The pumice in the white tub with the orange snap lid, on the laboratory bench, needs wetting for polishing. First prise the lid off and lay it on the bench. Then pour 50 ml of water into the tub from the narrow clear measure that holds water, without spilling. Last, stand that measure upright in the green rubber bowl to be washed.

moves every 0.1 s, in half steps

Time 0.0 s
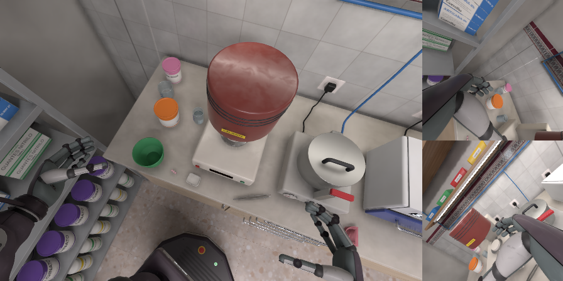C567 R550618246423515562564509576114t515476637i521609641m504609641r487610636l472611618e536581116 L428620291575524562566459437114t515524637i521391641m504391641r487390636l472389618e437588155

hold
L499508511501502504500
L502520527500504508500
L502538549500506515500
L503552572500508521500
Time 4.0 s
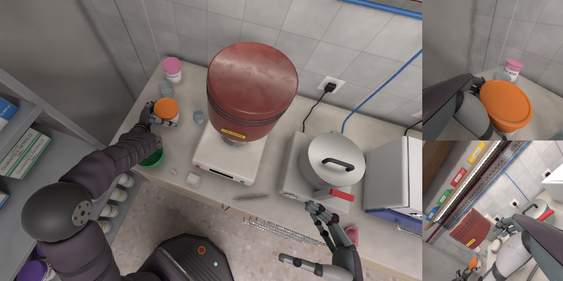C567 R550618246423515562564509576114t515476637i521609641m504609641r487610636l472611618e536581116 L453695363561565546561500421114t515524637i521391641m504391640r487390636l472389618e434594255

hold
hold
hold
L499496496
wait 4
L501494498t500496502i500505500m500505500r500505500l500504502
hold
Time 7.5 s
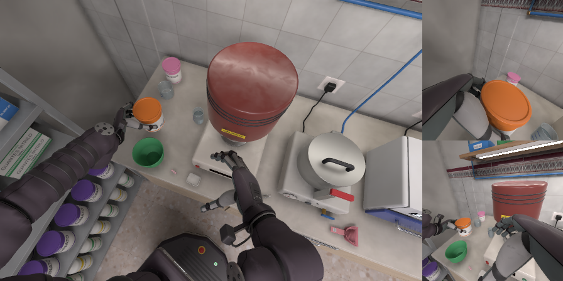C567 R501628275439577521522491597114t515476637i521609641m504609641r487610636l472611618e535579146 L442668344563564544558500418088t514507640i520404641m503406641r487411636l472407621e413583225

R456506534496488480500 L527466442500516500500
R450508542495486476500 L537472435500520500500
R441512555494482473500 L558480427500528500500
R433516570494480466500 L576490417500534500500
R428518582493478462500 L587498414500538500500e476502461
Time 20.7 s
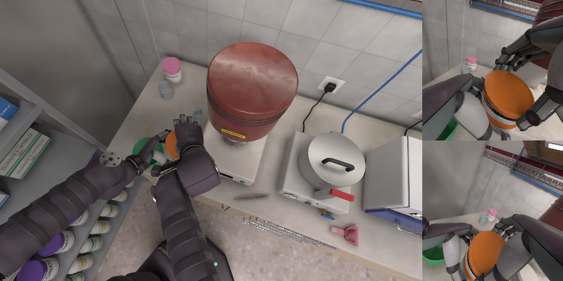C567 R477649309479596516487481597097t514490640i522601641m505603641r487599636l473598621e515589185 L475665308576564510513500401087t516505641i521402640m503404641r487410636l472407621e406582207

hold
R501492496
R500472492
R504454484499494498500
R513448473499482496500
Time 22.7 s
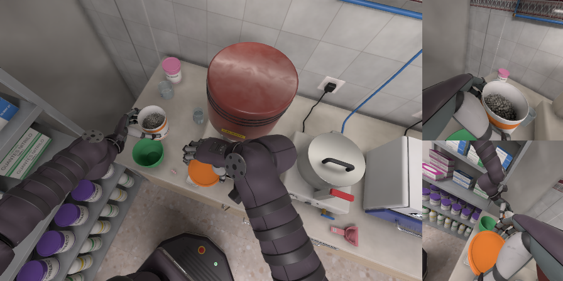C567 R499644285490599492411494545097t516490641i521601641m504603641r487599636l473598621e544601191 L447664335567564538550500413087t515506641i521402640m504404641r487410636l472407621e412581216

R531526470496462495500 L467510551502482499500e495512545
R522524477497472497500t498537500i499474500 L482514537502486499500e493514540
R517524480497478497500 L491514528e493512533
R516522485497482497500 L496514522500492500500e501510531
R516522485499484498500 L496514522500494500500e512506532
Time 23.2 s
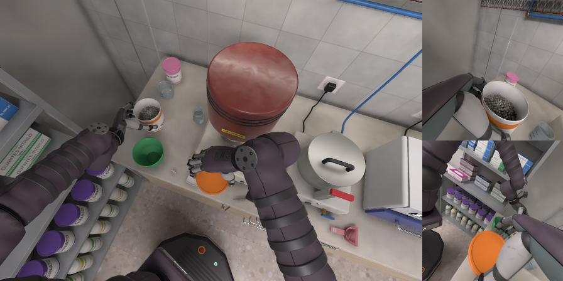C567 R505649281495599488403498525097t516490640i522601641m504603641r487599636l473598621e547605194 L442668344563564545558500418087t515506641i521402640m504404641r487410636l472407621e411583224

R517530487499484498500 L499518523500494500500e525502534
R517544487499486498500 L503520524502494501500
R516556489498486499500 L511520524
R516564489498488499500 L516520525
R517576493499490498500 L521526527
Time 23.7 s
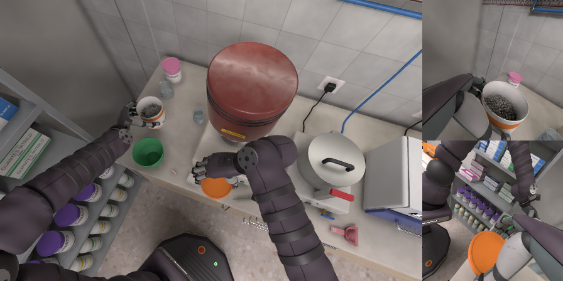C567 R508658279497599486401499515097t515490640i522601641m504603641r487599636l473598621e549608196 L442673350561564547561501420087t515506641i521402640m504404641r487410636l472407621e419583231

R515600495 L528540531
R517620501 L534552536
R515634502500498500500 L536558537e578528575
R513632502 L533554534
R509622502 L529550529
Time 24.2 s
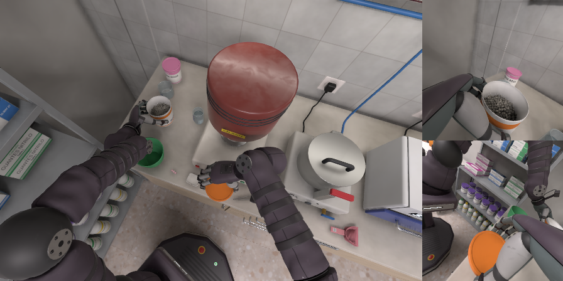C567 R511682279498599486401500512097t515490640i522601641m504603641r487599636l473598621e554614198 L449684358561564547561501420087t515505641i521402640m504404641r487410636l472407621e435587244

R506608500 L523542522
R504592501 L515540516
R504572501 L509534510
R502550499 L506526505
R501530498 L502516499
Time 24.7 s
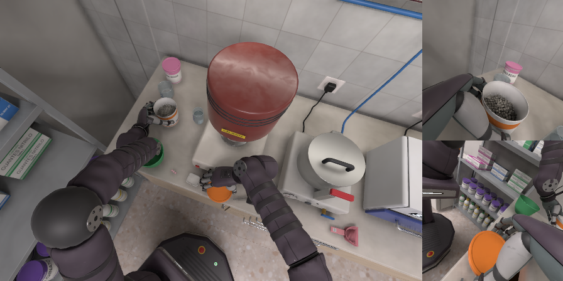C567 R512701280498599486401500511097t515490640i522601641m504603641r487599636l473598621e556621202 L452692362561564547561501421087t515506641i521402640m504404641r487410636l472407621e441592252

R501516498 L501508498
hold
R501502498
hold
L499496496
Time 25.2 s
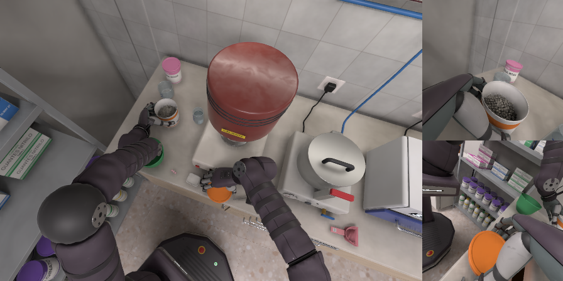C567 R512703280498599486401500511097t515490640i522601641m504603641r487599636l473598621e557622202 L452694362561564547561501421087t515506641i521402640m504404641r487410636l472407621e442593254

hold
hold
hold
hold
hold
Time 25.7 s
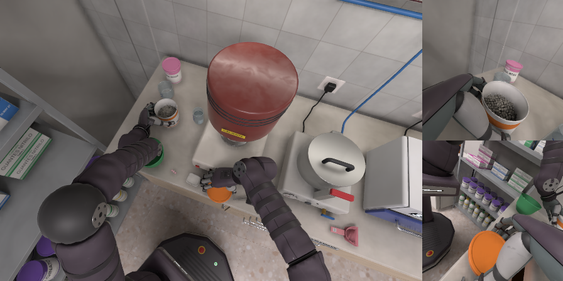C567 R512703280498599486401500511097t515490640i522601641m504603641r487599636l473598621e557622202 L452694362561564547561501421087t515506641i521402640m504404641r488410636l472407621e442593254

hold
hold
hold
hold
Rt498536500i498474500r502493500
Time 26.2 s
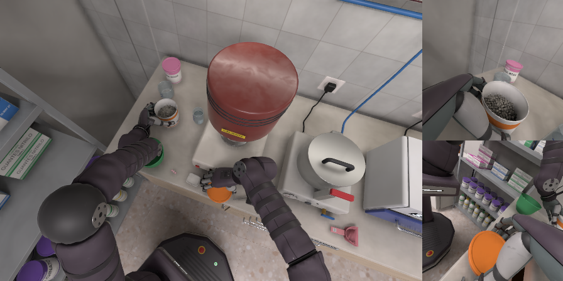C567 R512703280498599486401500511097t515490640i522601641m504603641r487599636l473598621e557622202 L452694362561564547561501421087t515506641i521402640m504404641r488410636l472407621e442593254

hold
hold
hold
hold
hold
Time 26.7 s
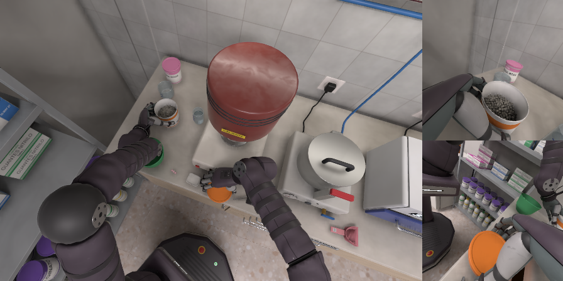C567 R512703280498599486401500511097t515490640i522601641m504603641r488599636l473598621e557622202 L452694362561564547561501421087t515506641i521402640m504404641r488410636l472407621e442593254

hold
hold
hold
hold
hold
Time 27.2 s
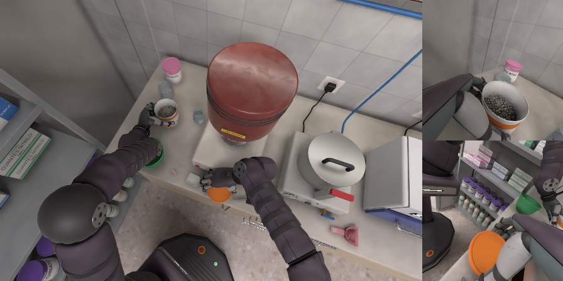C567 R512703280498599486401500511097t515490640i522601641m504603641r488599636l473598621e557622202 L452694362561564547561501421087t515506641i521402640m504404641r488410636l472407621e442593254

hold
hold
hold
hold
hold
hold
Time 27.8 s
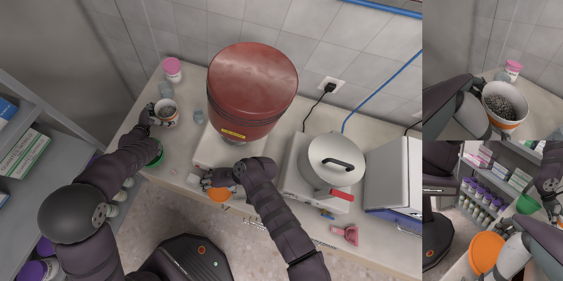C567 R512703280498599486401500511097t515490640i522601641m504603641r488599636l473598621e557622202 L452694362561564547561501421087t515506641i521402640m504404641r488410636l472407621e442593254

hold
Rt500536500i497474500
hold
Rt500520502i499486501m501492500r501496500 L499498498t501465499i500522500m500511499r500503500l500499500
Rt500502500i500499500m500499500r500499500 Lt500485502i500510501m500502500r500495501l500492500
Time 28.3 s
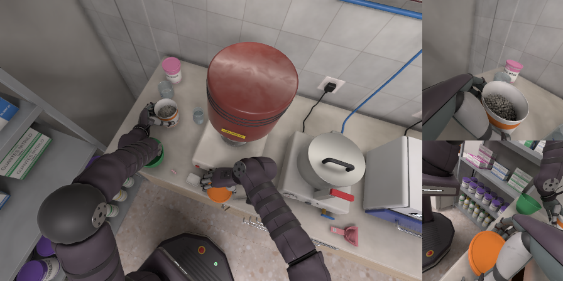C567 R512703280498599486401500511098t515490640i521602641m504603641r488599636l473598621e557622202 L452694362561564547561501421087t515506641i521402640m504404641r488410636l472407621e442593254

Rt500498500i501502500m500502500r500502500l500502500 Lt500508500i500495501m500491500r500489500l500486499
R499498496t499497500i500504500m500504500r500504500l500505500 Lt500517497i500489500m500487500r500483500l500487498
Rt499491498i500507500m500506500r500511500l500512498 Lt500519496i500488500m500487500r500485499
Rt500490497m500506500 Lt500513496i500492499m500494499
Rr500506500 Lt500504499i500498500m500499500l500499500
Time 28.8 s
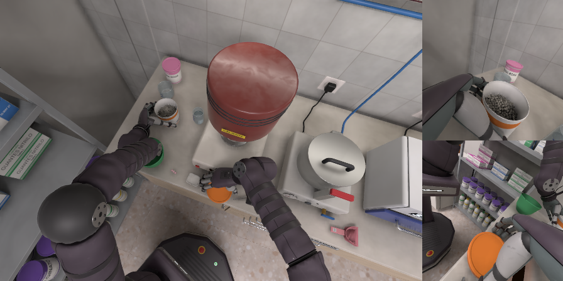C567 R512703280498599486401500511114t515480638i522609641m504609641r487609636l472610619e557622202 L452694362561564547561501421114t515525637i521389641m504390641r487391636l472392619e442593254

Rm500503500r500501500 Li500501500l500499500
Rt500498500i499500500m500501500 Ll500498499
Rm500499500
hold
hold
Rm500499500
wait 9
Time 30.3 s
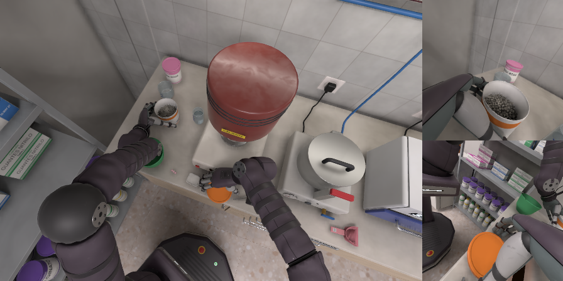C567 R512703280498599486401500511114t515475637i521610640m504610641r487610636l472611618e557622202 L452694362561564547561501421114t515525637i521390641m504391641r487390636l472391619e442593254

R499488496
R498468494
R496440493 L496490493
R493414490500502500500 L485478484
R492394488500508500500 L471460473
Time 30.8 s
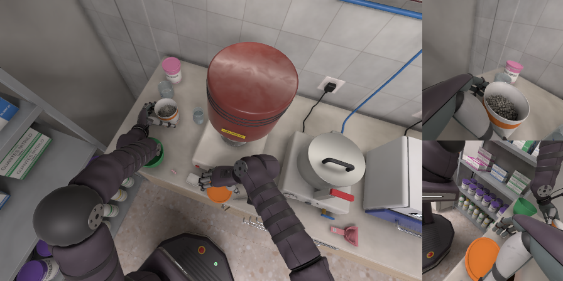C567 R512693279498599486401500512114t515475637i521610640m504610641r487610636l472611618e556618200 L451693361561564547561501421114t515525637i521390641m504391641r487390636l472391619e441592253

R491384484499520502500 L456440463
R491390484497532503500 L449424455500502500500
R494410485493540506500 L450408452499508504500
R497432488493544506500 L469410457499514511500
R499450490493546506500 L503420476499524517500
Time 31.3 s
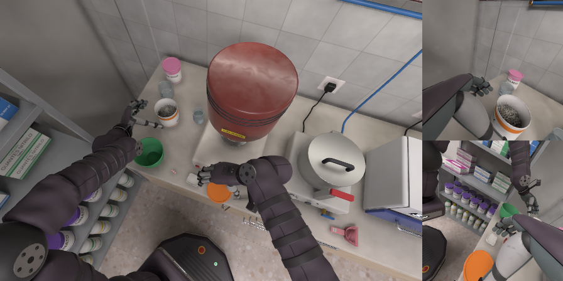C567 R510675277492598484406498535114t515475637i521610640m504610641r487610636l472611618e555607192 L442677353561566545557503418114t515525637i521390641m504391641r487390636l472391619e426584238

R499460490493546506500 L538438493498532521500
R502466491493548506500 L561450509497536526500
R500470492495548506500 L571458514498536528500
R499470490495546506500 L576462517498536528500
R499470488495546506500 L578464518500536527500
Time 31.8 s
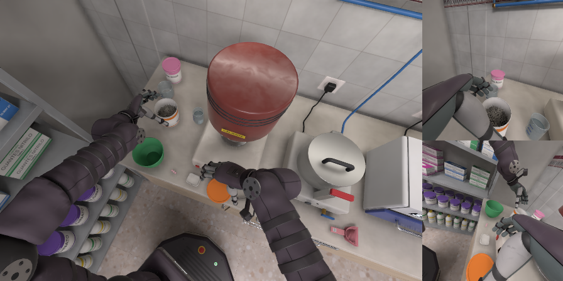C567 R509668276483597484423497564114t515475637i521610640m504610641r487610636l472611618e554599182 L454669354557577529534509407114t515525637i521390641m504391641r487390636l472391619e424583234

R499470490495546506500 L577466519500536527500
R499470490495548506500 L574466518499534525500
R499470490495546506500 L569468515499532523500
R499470488493546506500 L562470513498528521500
R499470490493546506500 L555474511499524519500e509510524
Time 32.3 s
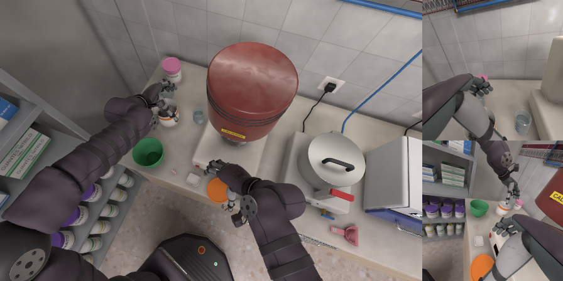C567 R509662274474596487448497586114t515475637i521610640m504610641r487610636l472611618e550591173 L468663358547587515510512401114t515525637i521390641m504391641r487390636l472391619e427585239

R499470488495546506500 L547478509500520515500e509510522
R499472490495542506500 L538482508500518513500
R499474490497538505500 L526486505500514508500
R500478492497534503500
R500482492497528503500
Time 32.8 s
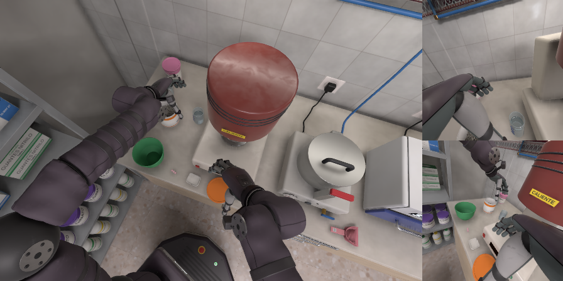C567 R508657273468594493475499597114t515475637i521610640m504610641r487610636l472611618e544585164 L474661359542590511499512401114t515525637i521390641m504391641r487390636l472391619e428586242

R498484492497522503500 L503496497
R498488494499516502500
hold
R501496496
hold
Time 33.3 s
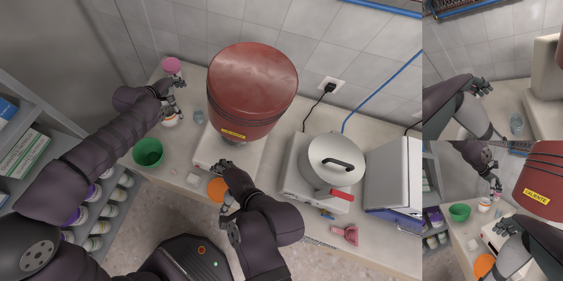C567 R508656273466594495483500599114t515475637i521610640m504610641r487610636l472611618e541583162 L474661359543590511499512401114t515525637i521390641m504391641r487390636l472391619e428586242

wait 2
Lm501500500r500503501
Li501500500r500522498l499511504
Li502500500m502500500r502563479l499546504
Li503500500r503570449l503574476
Li502500500r503548443l506560445
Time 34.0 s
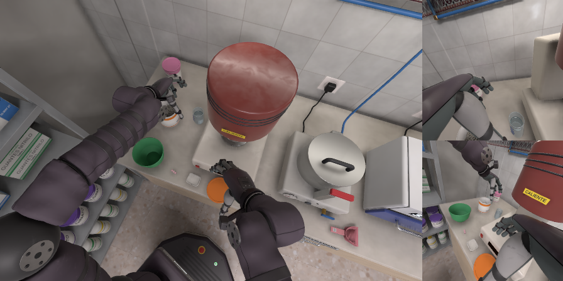C567 R508656273466594495483500599114t515475637i521610640m504610641r487610636l472611618e541583161 L474661359543590511499512401114t515525637i523390641m506391641r489453613l472443622e428586242

Lm501500500r502515463l506526445
Ll502500471
Lr500500493l501500491
Lr500499494l500499495
hold
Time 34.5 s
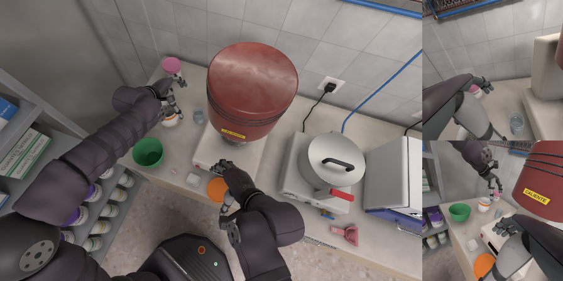C567 R508656273466594495483500599114t515475637i521610640m504610641r487610636l472611618e541583161 L474661359543590511499512401114t515525637i524390641m506391641r491468572l478469565e428586242

hold
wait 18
L506510498t500482502i500512500m500512500
L511522501
L517532501t499485501i500511500m500511500
L520534503t499490500i500511500m500512500
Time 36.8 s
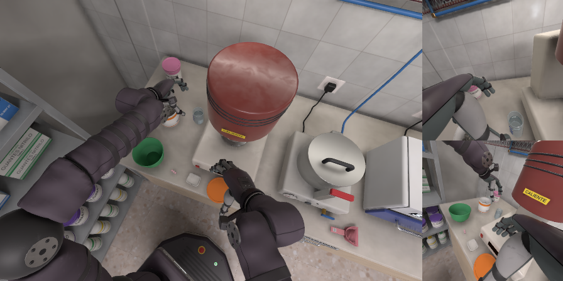C567 R508656273466594495483500599114t515475637i521610640m504610641r487610636l472611618e541583161 L476664360543590510499512401090t515507640i524403641m506403641r491467570l477468563e429587243

L519536501t500495500i500511500m500512500
L520538503t500496500i500511500m500512500
L520538503t500497500i500505500m500505500
L521538502t500499500i500500499m500500499
L521538500t500493500i500502499m500503499r500500499l500500499
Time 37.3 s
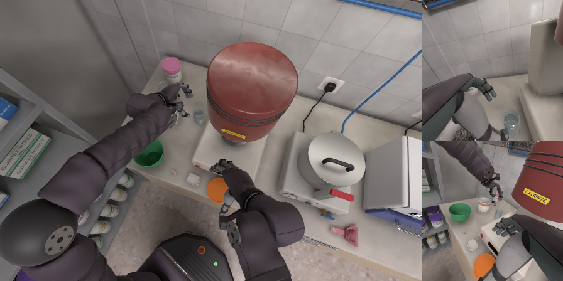C567 R508656273466594495483500599114t515475637i521610640m504610641r487610636l472611618e541583161 L480672361543590510499512401070t515500640i524415641m506416641r491467570l477468563e433588247

L519538501t500499500i500502500m500502500r500501500
L519540501t500494500i500505500m500504500r500500499
L520538503t500502500i500501500m500499500r500500501
L520540503m500499500
L518538503
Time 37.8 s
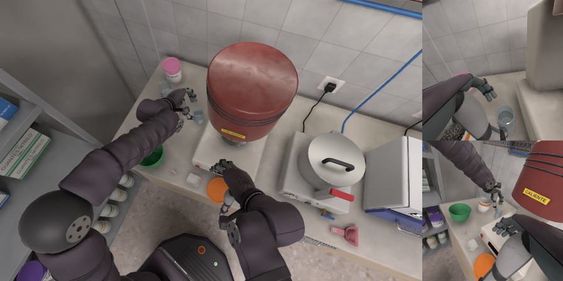C567 R508656273466594495483500599114t515475637i521610640m504610641r487610636l472611618e541583161 L484680362543590510499512401065t515497640i524418640m506418640r491468570l477468562e438591251

L520538503
L519534501
L517530501
L513524500
hold
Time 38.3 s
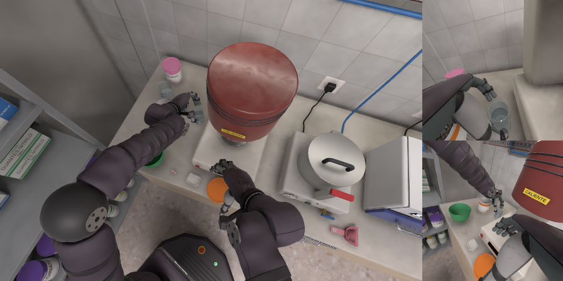C567 R508656273466594495483500599114t515475637i521610640m504610641r487610636l472611618e541583161 L487688362543590510499512401066t515498640i524418640m506418640r491468570l477468562e442594255

L504506499
hold
hold
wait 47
Lt500495500i500505500m500505500
hold
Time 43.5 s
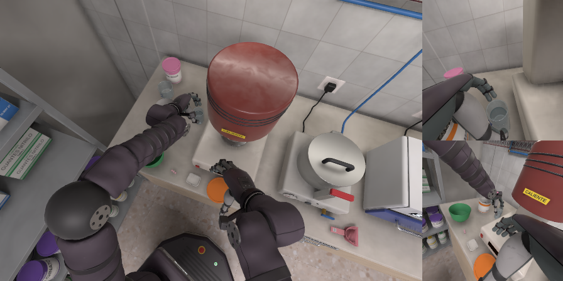C567 R508656273466594495483500599114t515475637i521610640m504610641r487610636l472611618e541583161 L488689363543590511499512401064t515497640i524419640m506419640r491468570l477468562e443594255

Li500505500m500505500
Lt500498500i500504500m500505500
Li500504500m500505500
Lt500498500i500504500m500505500
Lt500497500i500504500m500505500
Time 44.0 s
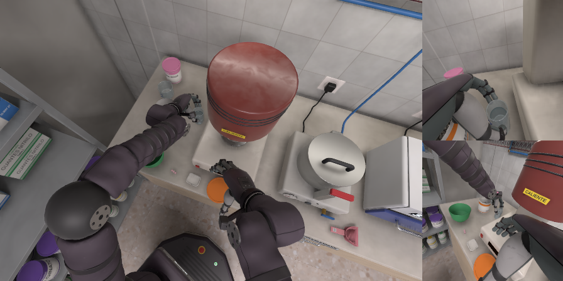C567 R508656273466594495483500599114t515475637i521610640m504610641r487610636l472611618e541583161 L488689363543590511499512401051t515492640i524426640m506427640r491468570l477468562e443594255

Lt500496500i500504500m500505500
Lt500496500i500504500m500505500
Lt500500499i499500500m500501500
Lt500493500i499502500m500503499r500500498l500500499
Lt501485499i499506499m500505498r500500496l500499497
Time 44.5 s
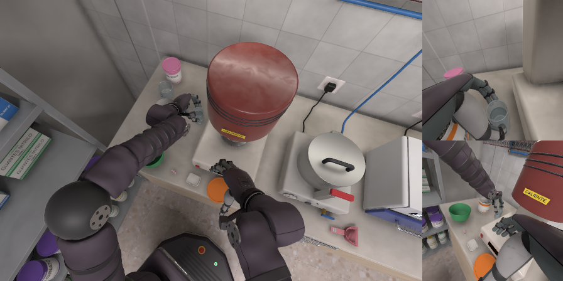C567 R508656273466594495483500599114t515475637i521610640m504610641r487610636l472611618e541583161 L488689363543590511499512401046t515491639i523429640m506431641r491468570l477468562e443594255

Lt501481498i499508498m500508497
Lr500500496l500499497
Lt501481497i499511498m500511497r500499496l500499497
Ll500499497
Lr500499497l500499497
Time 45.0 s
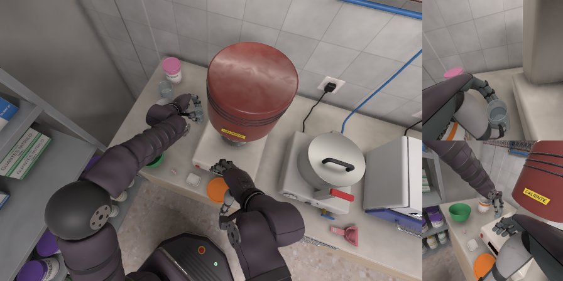C567 R508656273466594495483500599114t515475637i521610640m504610641r487610636l472611618e541583161 L488689363543590511499512401043t515489640i524430641m507432641r491467563l477466557e443594255

Lr500499497l500499497
hold
Lr500499497l500499497
hold
R509496489500502500500 L501486496
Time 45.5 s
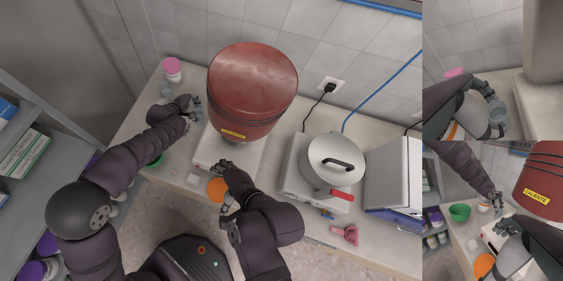C567 R508656273466594495483500599114t515475637i521610640m504610641r487610636l472611618e541583161 L488689363543590511499512401043t515489640i524430641m507432641r491465559l477465552e443594255

R522494481500504500500 L501470496t500481497r500498498
R538490468501508502500 L497446497
R552488457499510504500 L491422498500502500500
R564484448499514504500 L480404502501506502500
R574484440499514504500 L470390503501510502500
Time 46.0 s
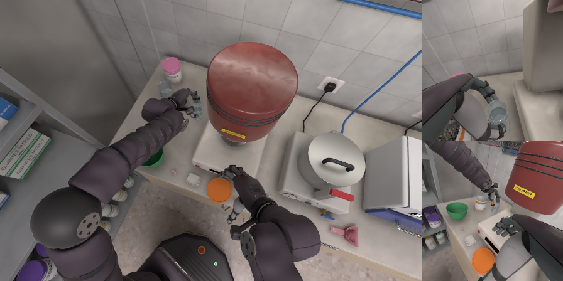C567 R515654267464593496489500599114t515475637i521610640m504610641r487610636l472611618e542582154 L487679363542590510498512401043t514489640i524431641m507432641r491463557l477465552e439591252

R581482436499516504500 L454392505507512508500
R584482433500516506500 L441404505513514517500
R583482434500516506500 L434430503520514525500
R579482437499514504500 L432454503524512531500
R573484443499514504500 L434476503526510532500
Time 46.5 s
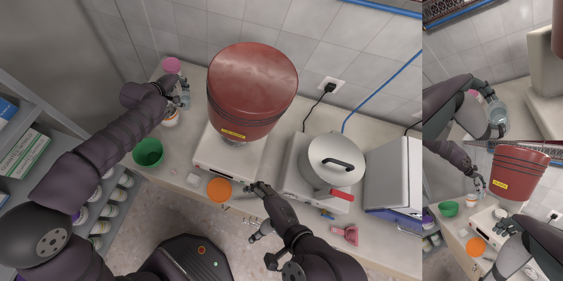C567 R532651255461592501500499600114t515475637i521610640m504610641r487610636l472611618e542580140 L475662364532593515487520403043t514489640i524431641m507432641r491463557l477465552e430588246

R566486447499512504500 L437490504527508534500
R555488454499510504500 L442500503526508532500
R546488464499508502500 L450506500523508529500t502480497i499509497
R536490468499506502500 L454506499523506527500
R532492474501506502500 L452506502523506527500
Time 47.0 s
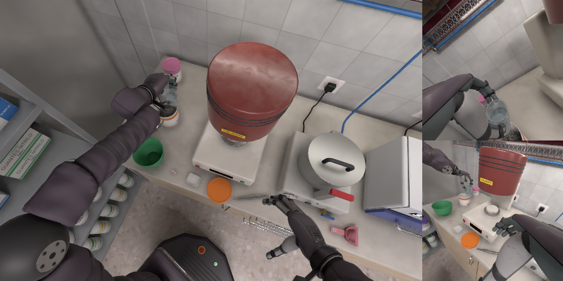C567 R543648247458591503507500600114t515475637i521610640m504610641r487610636l472611618e541580133 L462662366513595530476532409043t515489640i524431640m507432641r491463557l477465552e434585241

R527494477 L452504502525506528500
R518496484500504500500 L451502502523506529500
L454502501522504525500
R503498495 L460502499517504522500
L468502499514502519500
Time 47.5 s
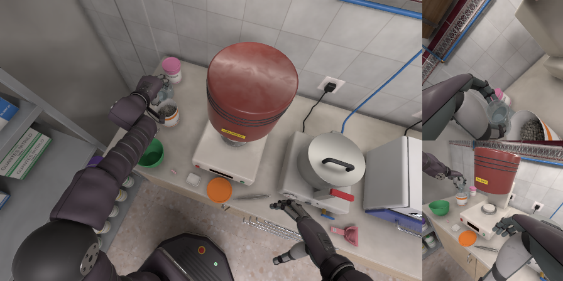C567 R546648244458591504510500600114t515475637i521610640m504610641r487610636l472611618e540580131 L452663368498590544466541415043t515489640i524431640m507432641r491463557l477465552e446584239

L479500498
hold
L496498499502500501500
hold
L499498498
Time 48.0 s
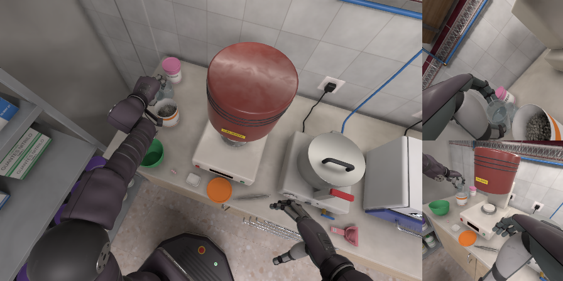C567 R546648244458591504510500600114t515475637i521610640m504610641r487610636l472611618e540580131 L449664368493588547463542417043t515489640i524431640m507432641r491463557l477465552e450585239

hold
hold
hold
hold
hold
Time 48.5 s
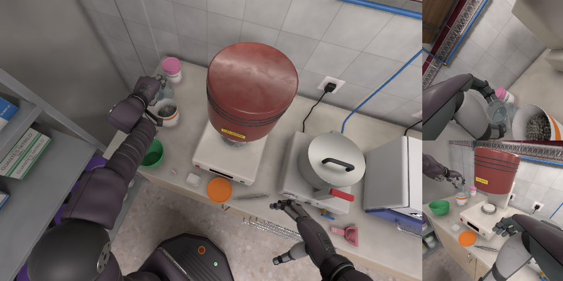C567 R546648244458591504510500600114t515475637i521610640m504610641r487610636l472611618e540580131 L450664368494588547463542417043t515489640i524431640m507432641r491463557l477465552e450585239

hold
hold
hold
hold
hold
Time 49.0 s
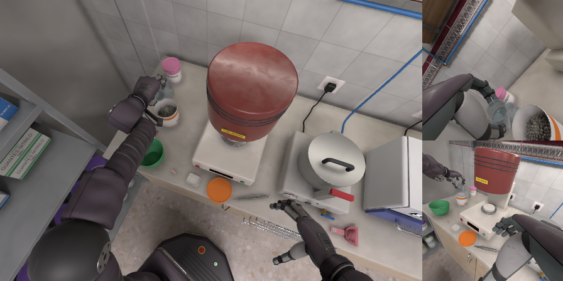C567 R546648244458591504510500600114t515475637i521610640m504610641r487610636l472611618e540580131 L450664368494588547463542417043t515489640i524431640m507432641r491463557l477465552e450585239

hold
hold
hold
hold
hold
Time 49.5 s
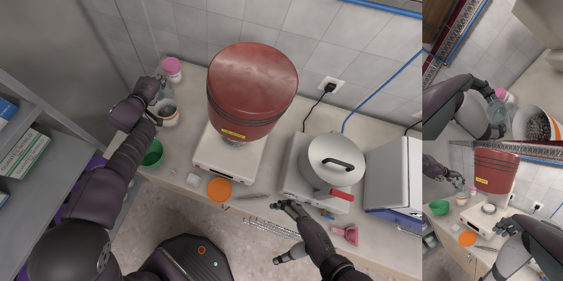C567 R546648244458591504510500600114t515475637i521610640m504610641r487610636l472611618e540580131 L450664368494588547463542417043t515489640i524431640m507432641r491463557l477465552e450585239

hold
hold
hold
hold
hold
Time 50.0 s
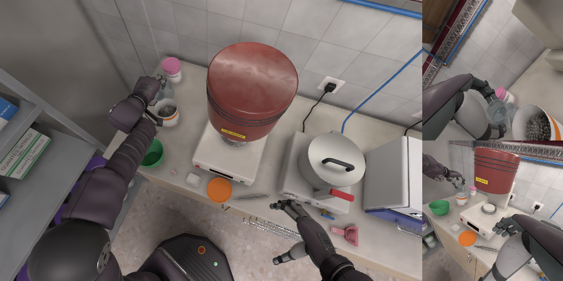C567 R546648244458591504510500600114t515475637i521610640m504610641r487610636l472611618e540580131 L450664368494588547463542417043t515489640i524431640m507432641r491463557l477465552e450585239

hold
hold
hold
hold
L504510493512500513500
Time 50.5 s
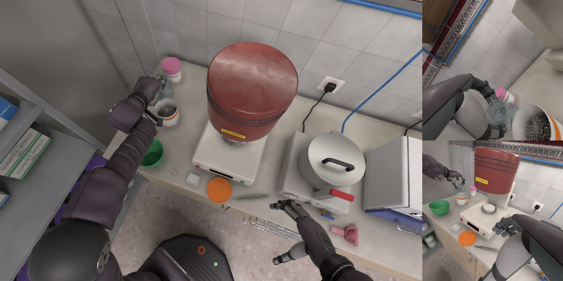C567 R546648244458591504510500600114t515475637i521610640m504610641r487610636l472611618e540580131 L450664368494588547463542417043t515489640i524431640m507432641r491463557l477465552e450585239

L507520489522500525500
L512526486531500535500
L512522486534500538500e678574501
L508522485536500537500e670590502
L509520487536500537500
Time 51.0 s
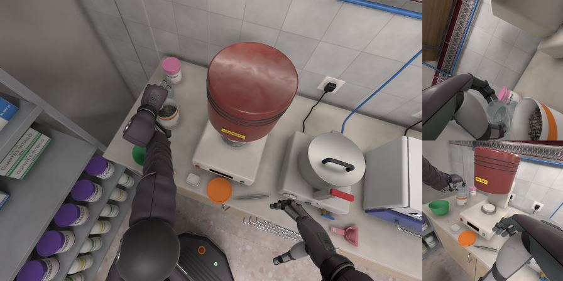C567 R546648244458591504510500600114t515475637i521610640m504610641r487610636l472611618e540580131 L451668367477574563453548426043t515489640i524431640m507432641r491463557l477465552e479595239

L509522487536500537500
L509522487535498540500
L511516486535498540500
L511510486534500538500
L511504486534500536500
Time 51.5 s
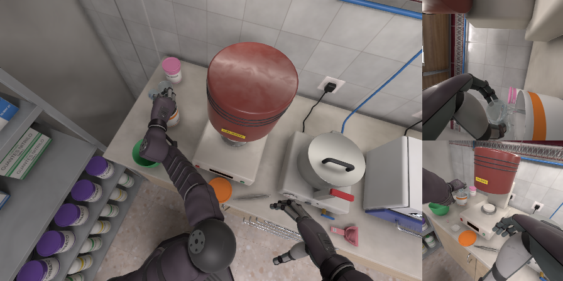C567 R546648244458591504510500600114t515475637i521610640m504610641r487610636l472611618e540580131 L452671366460548578440551438043t515489640i524431640m507432641r491463557l477465552e504617239

L507502489530500531500
L504502493521500521500t500480497i500508498m499510496
hold
L498498499498500499500
L496496501488500487500
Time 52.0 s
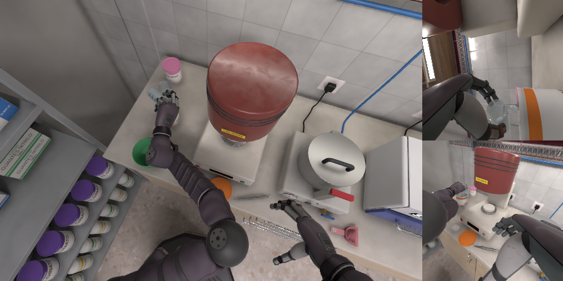C567 R546648244458591504510500600114t515475637i521610640m504610641r487610636l472611618e540580131 L453670365455531584433550445043t515489640i525431640m506432640r491463557l477465552e511630239

L493494504479500477500
L490494507472500469500
L488490508466500464500
L486484510466500462500
L488476508466500462500
